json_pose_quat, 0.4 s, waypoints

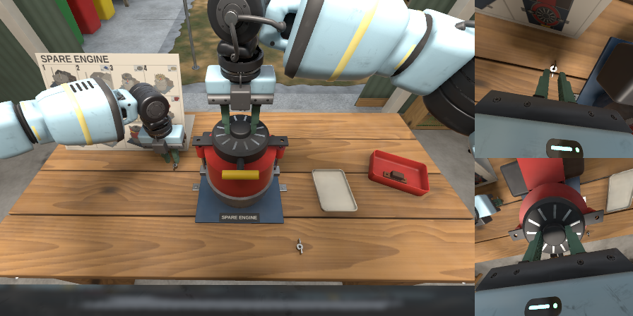R 493 -6 251, 0 -1 -100, -1 -100 1, 43. L 568 202 47, 0 -1 -100, -1 -100 1, 18. Base. Head 0 52. Camera 180 0 546, 62 0 -79, 0 -100 0
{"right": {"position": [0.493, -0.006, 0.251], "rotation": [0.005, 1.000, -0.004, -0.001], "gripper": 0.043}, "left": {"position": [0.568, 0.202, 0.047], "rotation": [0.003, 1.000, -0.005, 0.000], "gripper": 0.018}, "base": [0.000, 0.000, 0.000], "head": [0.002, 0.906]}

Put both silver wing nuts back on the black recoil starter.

{"right": {"position": [0.493, -0.006, 0.242], "rotation": [0.005, 1.000, -0.004, -0.002], "gripper": 0.028}}
